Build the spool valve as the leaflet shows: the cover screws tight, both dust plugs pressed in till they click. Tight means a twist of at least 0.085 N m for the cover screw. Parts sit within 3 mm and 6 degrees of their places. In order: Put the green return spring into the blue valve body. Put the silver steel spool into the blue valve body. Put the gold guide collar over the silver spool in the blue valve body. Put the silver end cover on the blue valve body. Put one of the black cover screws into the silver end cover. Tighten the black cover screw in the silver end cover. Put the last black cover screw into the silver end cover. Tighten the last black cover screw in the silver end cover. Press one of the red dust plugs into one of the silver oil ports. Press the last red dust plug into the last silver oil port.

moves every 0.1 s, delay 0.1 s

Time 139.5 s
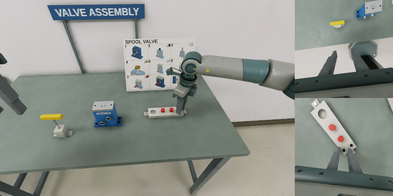C544 R540634366500600500565500576025e617561329 L410569308500600500600500508049e342532267

hold
hold
hold
R500499499500500500475
hold
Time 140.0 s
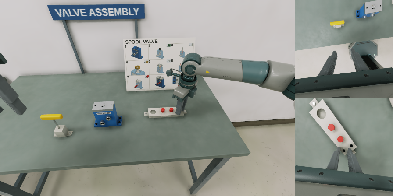C544 R540635366500600500565500576025e617562329 L410569308500600500600500508049e342532267

hold
hold
R500492499e499494501
R500480499e498486502
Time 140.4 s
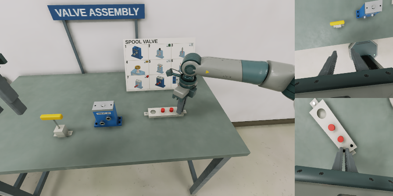C544 R540635366500600500565500576009e617561329 L410569308500600500600500508049e342532267

R494467499501499500500
R482458496500498500500
R466459494500496500500
R453466491500495500500
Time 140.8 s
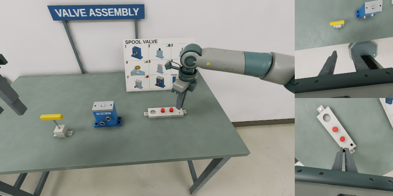C544 R535622365500600500564500577009e613554332 L410570308500600500600500508049e342532267

R445474491500495500500
R441477490500495500500 L500499499
R440478490500495500500
R441478489500494500500
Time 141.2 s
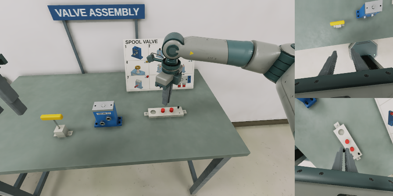C544 R515614362500600500559500581009e597550340 L410570308500600500600500508049e342532267

R441478490500494500500e446485516
R441478490500494501500
R441478490500494501500
R441478490500494501500
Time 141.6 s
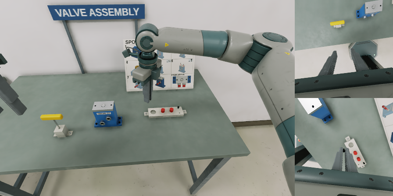C544 R494606359500600500553500585009e578545345 L410570308500600500600500508049e343532267

R441478490500495500500
R441479490501495500500
R441480489501494501500
R442481489501494501500
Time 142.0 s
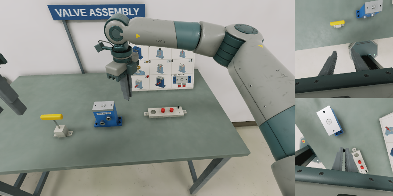C544 R473599355501600500547500588009e557540346 L410570308500600500600500508049e343532267

R452491491500495501500
R469506494
R486514497
hold
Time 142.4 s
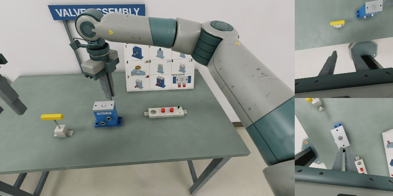C544 R460599353501600500543500590009e545540345 L410570308500600500600500508049e343532267

R501504499
R502500499
hold
hold
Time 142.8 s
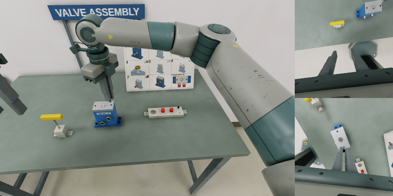C544 R460601353500600500543500590009e544541345 L410570308500600500600500508049e343532267

hold
hold
R502499499
R502499499
R502499499
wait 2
R501500499
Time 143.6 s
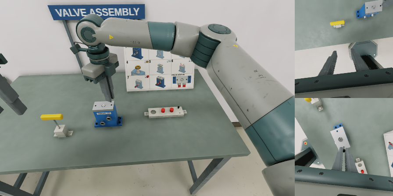C544 R460601353500600500543500590009e545541345 L410570308500600500600500508049e343532267

R501502499
R501504500
R501505500
R501505499
R501505499
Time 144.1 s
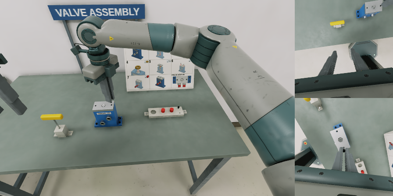C544 R460602354500600500543500590009e545542345 L410570308500600500600500508049e343532267

R501505499
R501505499
R501505499
R501506499
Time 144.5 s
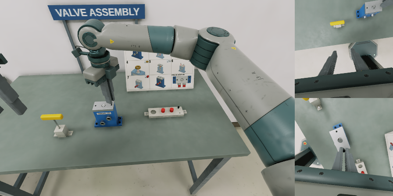C544 R460604354500600500543500590009e545543345 L410570308500600500600500508049e343532267

R501506499
R501506499
R501505499
R501505499
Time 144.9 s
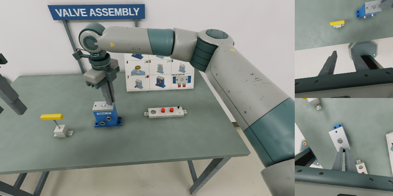C544 R460607353500600500543500590009e545545345 L410570308500600500600500508049e343532267

R501504499
hold
hold
hold
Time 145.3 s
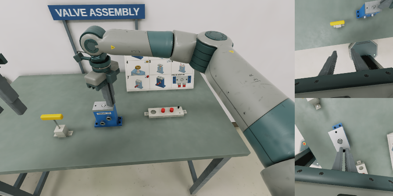C544 R460608353500600500543500590009e545546345 L410570308500600500600500508049e343532267

R502499499500522500500
R502499499500545500500e500494499
R502499499500562500500
R502499499500566500500
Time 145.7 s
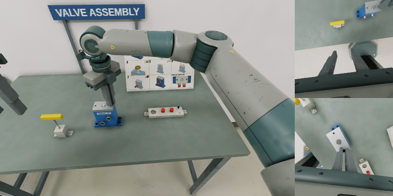C544 R460608353500600500569500572009e545543345 L410569308500600500600500508049e343532267

R501499499500567500500
R501499499500567500500
R501499499500568500500
R501499499500568500500
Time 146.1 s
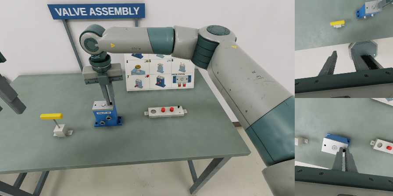C544 R460607354500600500600500500009e545541345 L410569308500600500600500508049e343531267

R501499499500568500500
R501499499500567500500
R501499499500567500500
R501499499500567500500
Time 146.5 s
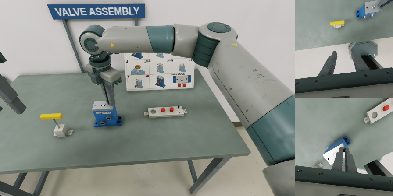C544 R460607354500600500569500427009e545539345 L410569308500600500600500508049e343531267

R501499499500567500500
R501499499500567500500
R501499499500567500500
R501499499500567500500
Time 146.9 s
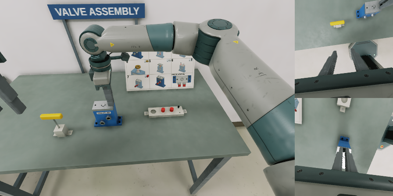C544 R460607353500600500495500400009e545537344 L410569308500600500600500508049e343531267

R501499499501567500500
R501499499501568500500
R501499499501568500500
R501499499500567500500e497489498
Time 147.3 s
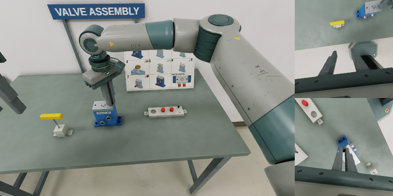C544 R460607353500600500424500435009e544534344 L410569308500600500600500508049e343531267

R501499499500567500500
R501498499500567500500
R501498499501568500500
R501498499501567500500
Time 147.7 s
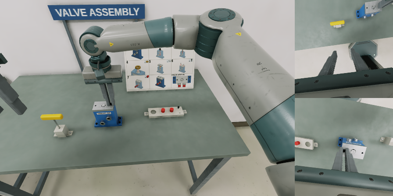C544 R460608353500600500401500511009e544531343 L410570308500600500600500508049e343532267

R501498499501567500500
R501498499500567500500
R501498499500568500500
R501498499500564500500
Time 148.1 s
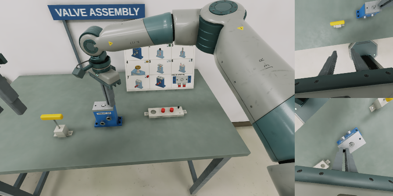C544 R460608353500600500439500580009e543526342 L410569308500600500600500508049e343531267

R502498499500545500500
R502498499500523500500
hold
hold
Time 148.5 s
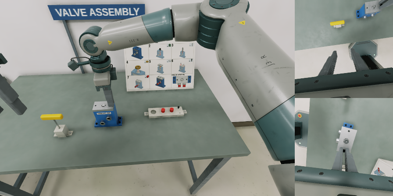C544 R460608353500600500485500599009e543524341 L410569308500600500600500508049e343531267

hold
R502498499500500500514
R501498499500500500509
hold
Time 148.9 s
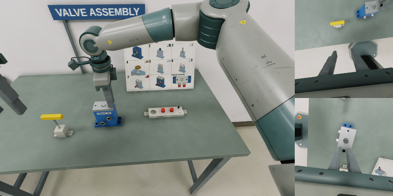C544 R460608353500600500485500599021e543524341 L410569308500600500600500508049e343531267

hold
R501500499500497500500
R501500499500479500500
R502499499500458500500
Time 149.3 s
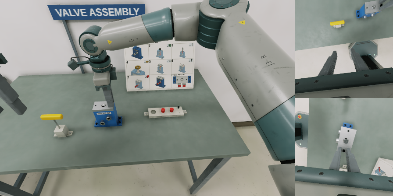C544 R460608353500600500479500598018e543524341 L410569308500600500600500508049e343532267

R502499499500442500500
R501499499500436500500
R501500499500435500500
R501499499500435500500
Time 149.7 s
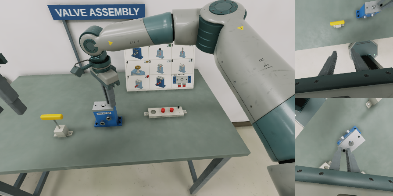C544 R460608353501600500419501559018e543529343 L410569308500600500600500508049e343532267

R501499499500435500500
R501499499500435501500
R501499499500435501500
R501499499500435500500
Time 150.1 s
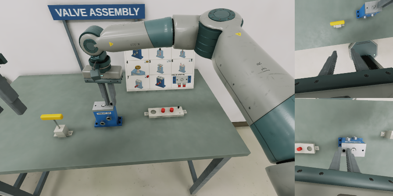C544 R460608353500600500401500485018e544533344 L410569308500600500600500508049e343532267

R501499499500435500500e498507501
R501499499500435500500
R501499499500435500500
R502499499500435500500
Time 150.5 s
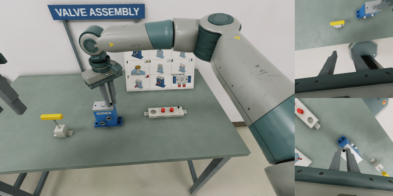C544 R460608353500600500441500419018e545535344 L410569308500600500600500508049e343531267

R502499499500435500500
R501499499500435500500
R501499499500435500500
R501499499500435500500
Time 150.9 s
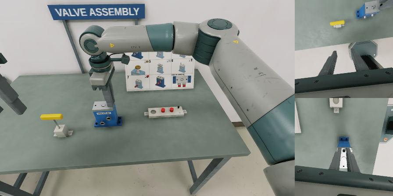C544 R460608353500600500515500401018e545539345 L410569308500600500600500508049e343531267

R501499499500435500500
R501499499500435500500
R501499499500435500500
R501499499500435500500
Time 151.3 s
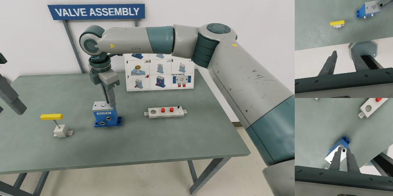C544 R460608353500600500581500441018e545541345 L410569308500600500600500508049e343531267

R501500499500435500500
R501499499500435500500
R501499499500435500500
R502499499500435500500
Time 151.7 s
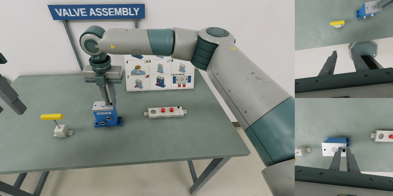C544 R460608353500600500599500515018e545543345 L410569308500600500600500508049e343531267

R502499499500435499500
R501499499500439500500
R500499499500457500500
R501499499500478500500
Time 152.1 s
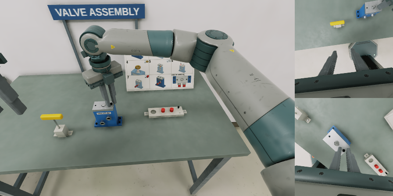C544 R460608353500600500565500576018e545545345 L410569308500600500600500508049e343531267

hold
hold
hold
R501499499501500500483
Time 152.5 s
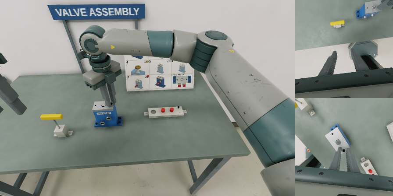C544 R460608353500600500560500580018e545545345 L410569308500600500600500508049e343531267

hold
hold
R501499499500500500500
R501499499500503500500
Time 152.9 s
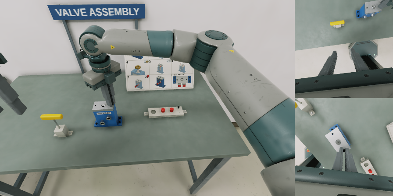C544 R460608353500600500560500580008e544545345 L410569308500600500600500508049e343531267

R501499499500521500500e499495499
R501500499500542500500
R501500499500558500500
R501500499500563500500
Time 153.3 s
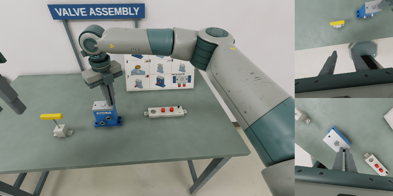C544 R460607353501600500586500551008e544543345 L410569308500600500600500508049e343531267

R501500499500564501500
R501500499500564501500
R501500499500564500500
R501500499500564500500
